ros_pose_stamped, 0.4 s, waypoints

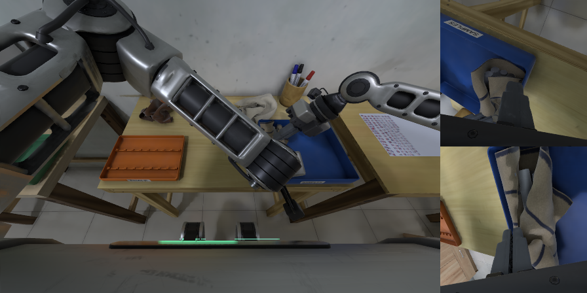R 392 -184 77, 0 54 -84, 0 -84 -54, 2. L 286 -149 70, 37 -35 -86, 0 93 -38, 0. Base. Head 0 56. Camera 111 0 444, 56 0 -83, 0 -100 0
right_pose: {position: {x: 0.3920, y: -0.1837, z: 0.0774}, orientation: {x: -0.959, y: 0.001, z: -0.001, w: 0.284}}
right_gripper: {position: 0.0016}
left_pose: {position: {x: 0.2864, y: -0.1493, z: 0.0704}, orientation: {x: -0.034, y: 0.963, z: -0.189, w: 0.187}}
left_gripper: {position: 0.0000}
base: {forward: 0.0000, left: 0.0000, turn_left: 0.000}
head: {pan: -0.001, tilt: 0.980}

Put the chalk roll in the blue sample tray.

right_pose: {position: {x: 0.3921, y: -0.1801, z: 0.0747}, orientation: {x: -0.959, y: 0.001, z: -0.001, w: 0.285}}
right_gripper: {position: 0.0031}
head: {pan: -0.003, tilt: 0.978}
